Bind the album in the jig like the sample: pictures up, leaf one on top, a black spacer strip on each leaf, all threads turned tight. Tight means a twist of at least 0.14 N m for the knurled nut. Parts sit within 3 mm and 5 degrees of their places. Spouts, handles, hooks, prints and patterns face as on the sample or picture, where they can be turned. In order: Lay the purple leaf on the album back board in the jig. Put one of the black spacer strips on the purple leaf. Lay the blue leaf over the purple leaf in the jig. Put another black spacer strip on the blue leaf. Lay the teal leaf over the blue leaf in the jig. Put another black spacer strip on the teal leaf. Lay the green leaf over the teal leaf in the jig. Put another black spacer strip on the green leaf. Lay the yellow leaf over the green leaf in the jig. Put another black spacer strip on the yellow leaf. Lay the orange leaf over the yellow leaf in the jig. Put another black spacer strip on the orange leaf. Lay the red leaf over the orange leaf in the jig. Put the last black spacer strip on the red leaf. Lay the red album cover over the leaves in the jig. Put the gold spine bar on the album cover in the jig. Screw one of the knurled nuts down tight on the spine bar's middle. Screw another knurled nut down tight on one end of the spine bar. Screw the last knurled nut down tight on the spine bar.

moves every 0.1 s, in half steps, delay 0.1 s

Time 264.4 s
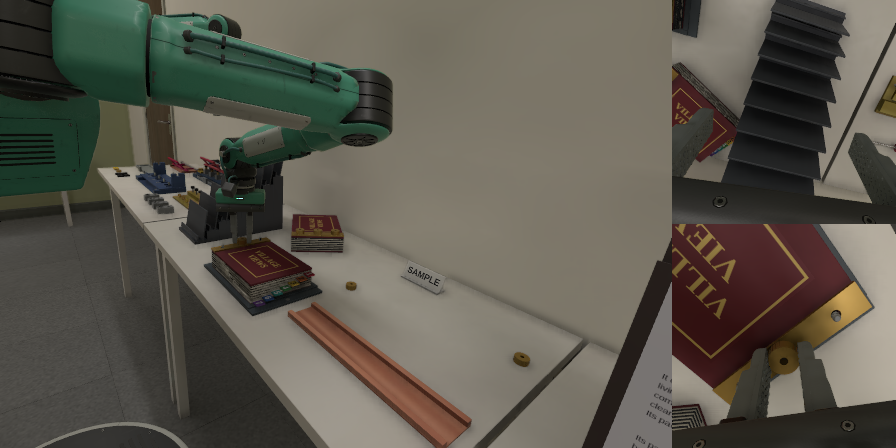C518 R446585457499600500401499483023e510501395 L421513516499600500429499570110e332461536

R499500498500574500500
R499500498500598500500
R501500497500604500500
R501500497500604500500
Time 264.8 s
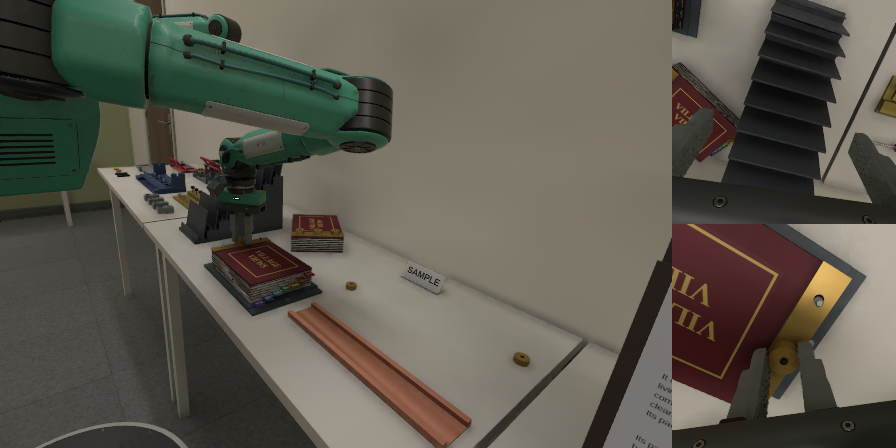C518 R446585457499600500404499528023e510504394 L421513516499600500429499570110e332461536

R499500498500604500500
R498500496500604500500e498522492
R498500496500604500500
R498500496500604500500
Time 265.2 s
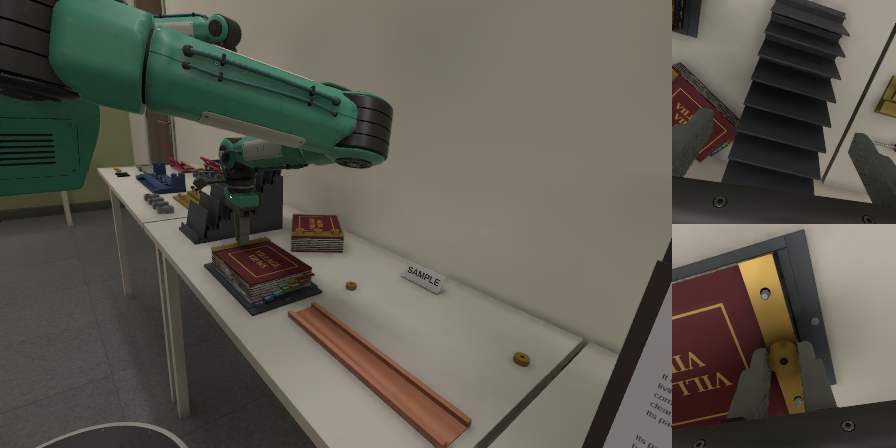C518 R446585457499600500452500588023e510510392 L421513516499600500429499570110e332461536

R499500498501604502500
R499500498500604500500
R498500496500604500500
R498500496502604499500
